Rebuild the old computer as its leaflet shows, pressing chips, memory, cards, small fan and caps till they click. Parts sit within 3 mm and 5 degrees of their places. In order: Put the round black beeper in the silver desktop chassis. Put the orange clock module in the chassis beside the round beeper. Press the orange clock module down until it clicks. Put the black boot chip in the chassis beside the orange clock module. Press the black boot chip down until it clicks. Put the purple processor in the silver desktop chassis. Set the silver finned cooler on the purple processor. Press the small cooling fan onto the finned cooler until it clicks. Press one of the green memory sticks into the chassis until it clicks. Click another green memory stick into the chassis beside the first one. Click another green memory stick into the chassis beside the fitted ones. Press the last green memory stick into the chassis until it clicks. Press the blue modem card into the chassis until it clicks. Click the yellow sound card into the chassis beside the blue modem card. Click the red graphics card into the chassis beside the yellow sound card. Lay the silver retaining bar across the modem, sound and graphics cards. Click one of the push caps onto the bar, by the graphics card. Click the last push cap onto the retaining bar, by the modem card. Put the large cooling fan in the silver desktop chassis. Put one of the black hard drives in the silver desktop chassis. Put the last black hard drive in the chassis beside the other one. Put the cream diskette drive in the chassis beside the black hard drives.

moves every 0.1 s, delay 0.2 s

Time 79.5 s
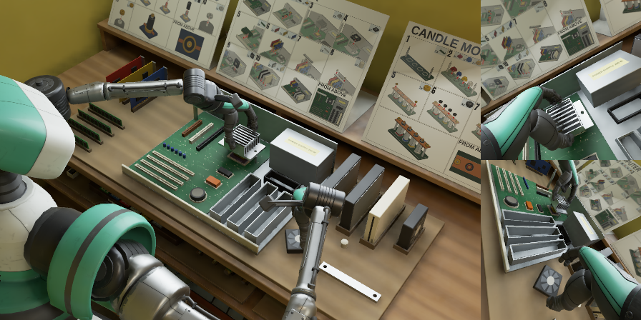C543 R530738454499600500496500600074t515502624i524591625m506591625r490540566l479539560e507701351 L498732524517598487439500421060t515491624i524417626m507416626r490457556l478458551e389690502

L500504500
L500505500
L499505500
L500505499t502479498i499510499
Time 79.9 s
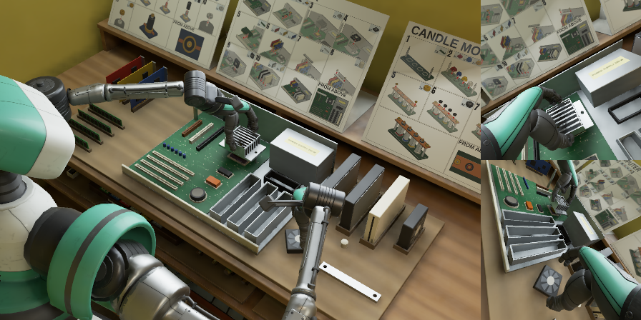C543 R530738454499600500496500600074t515502624i524591625m506591625r490540566l479539560e507701351 L498733524517598488439500421060t515492624i524417626m506417625r490457556l478458551e389690502

L500505499t502477498i499511499m500509499
L499507499
L499507500t502478498
L499505500
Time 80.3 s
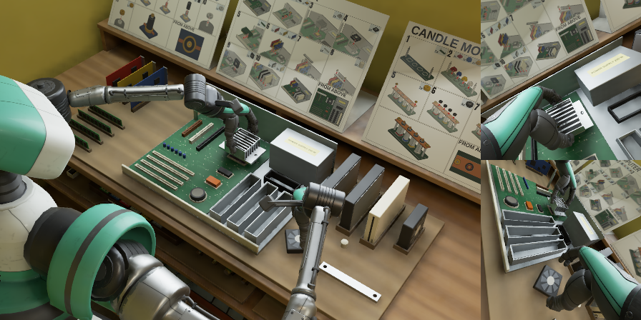C543 R530738454499600500496500600074t515502624i524591625m506591625r490540566l479539560e507701351 L498735524517598488439501421060t515492624i524417626m506417625r490457556l478458551e389691502

L500504500t502480498i499511499
hold
hold
hold
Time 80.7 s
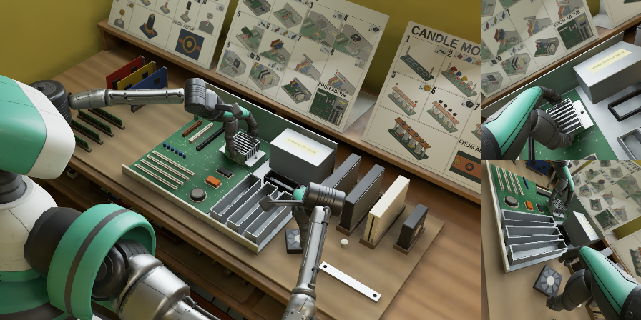C543 R530738454499600500496500600074t515502624i524591625m506591625r490540566l479539560e507701351 L498738524517598488439501421060t515491625i524417625m506416626r490457556l478458551e389693502

R499509500 Lt501487499i500507500m500506499
R499518499500501499500 Lt500497500i500502500m500501500
R499521499 L499499499t500501500i500499500m500499500
R500515500 Lt500501500i500498500m500499500
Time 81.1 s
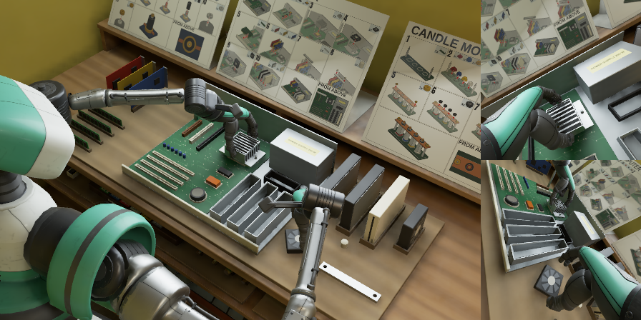C543 R529741454499600500496500600074t515502624i524591625m506591625r490540566l479539560e507701351 L498738524517598488439501421060t515492624i524416626m506416626r490457556l478458551e389693502

R500509500 L500499500t500502500i500498500m500498500
R500504500 L500498500t500502500i500498500m500498500
R500502499 L500495500t500505500i500495500m500495500r500501502l500501501
L500491500t500503500r500503503l501503503
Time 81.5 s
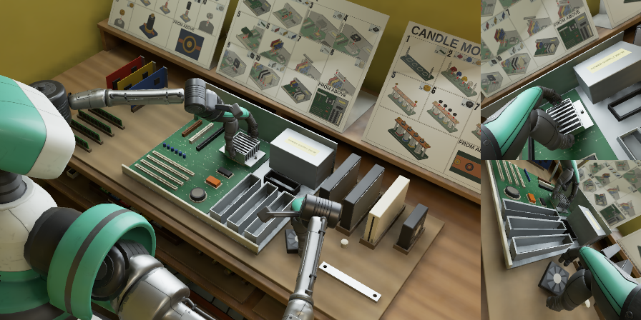C543 R529746454500600500497500600074t515502624i524591625m506591625r490540566l479539560e507702350 L498738524517598488439501421065t515494624i524414626m506414626r490457556l478458551e389693502

L500487500r500502506l501502505
L500484500r500501504
L500485500r500500503l500500502
L499488500r500500502l500500503
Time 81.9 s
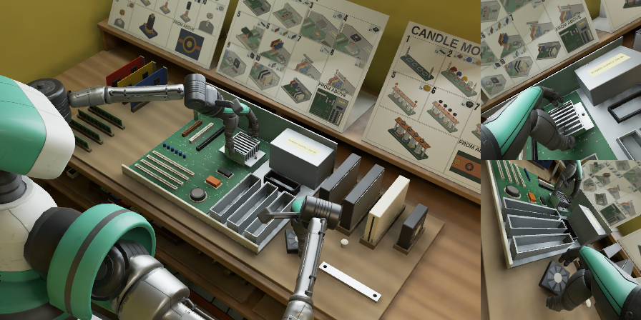C543 R529747454500600500497500600074t515502624i524591625m506591625r490540566l479539560e507702350 L498734524517598488439501421072t515497624i524409626m507409626r490460560l479461554e389692502

Lr500500502
L500497500r500500502l500500503
Lr500500502
Lr500500502
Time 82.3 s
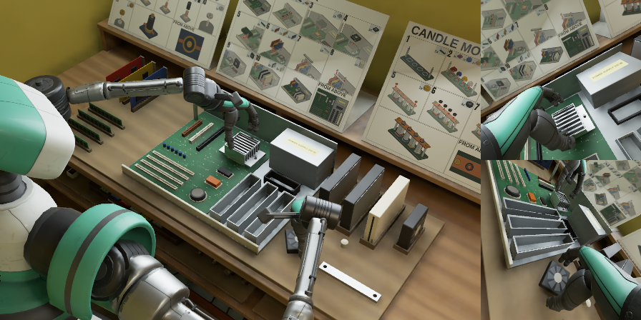C543 R529747454500600500497500600074t515502624i524591625m506591625r490540566l479539560e507702350 L498731524517598488439501421073t515497624i524409626m507409626r490460563l478461558e389690502

Lr500500502
Rt500506500i500494500m500494500 L496495500t500495500i500505500m500505500l501500501
Rt500511500i500489500m500489500 L490488501t500489500i500510500m500511500e490491507
Rt500502500i500499500m500499500 L480479504501500501500t500488500i500511500m500512500
Rt500510500i500496500m500496500r500501498l500500499 L468475505t500489500i500511500m500512500
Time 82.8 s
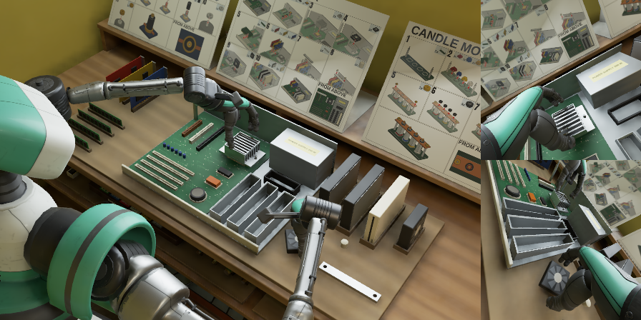C543 R529747454500600500497500600074t515502624i524591625m506591625r490540566l479539560e507702350 L498730524517598488439501421073t515497624i524409626m507409626r490460566l478461559e389689502

Rt500503500i500496500m500496500r500501500l501500500 L457475507501500502500t500490500i500512500m500513500
Ri500495500m500495500 L449480508501500502500t500491500i500513500m500513500
Rt500503500i500499500m500499500 L444486509502500503500t500491500i500513500m500513500e450494517
Rt501514499i500496500m500496499r500500498l500500498 L442492509502500503500t500490500i500506500m500506500e447495514
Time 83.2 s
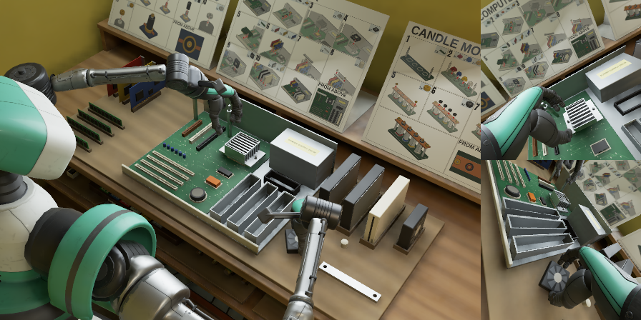C543 R530747454500600500497500600057t515511625i524584625m506584625r490540565l479539559e507702350 L486721526516598489439501421042t515482625i524425626m507426626r490460566l479461560e378685508

Rt502523497i499492499m500492498r500500497 L441496509501501503500t500493500i500504500e447496510
Rt502524496i499489499m500489498l500500497 L441501509501501504500t500495499i499505499m500505499r500500499l500500499
Rt502524496i499487499m500487498r500500497l501500497 L441503509501500504500t500499500i500503500m500502500r499500500l500500499
Rt501524496r500500497 L441506509501500503500t500497499i500502499m500502499r500500499
